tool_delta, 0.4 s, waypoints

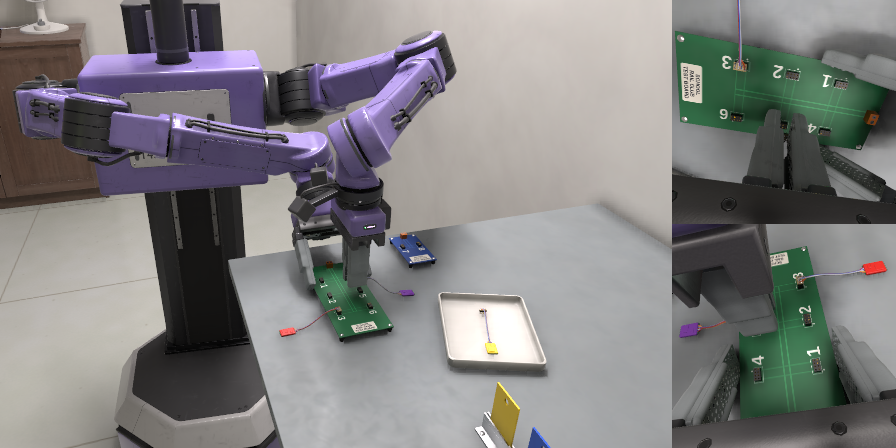R 8 498 752, 24 63 -74, -95 0 -31, 79. L 33 478 724, 0 100 1, -32 -1 95, 9. Camera 519, 1 48 88, 100 -1 0

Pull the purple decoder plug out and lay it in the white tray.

R492500507500497500490 L492487446510514475491
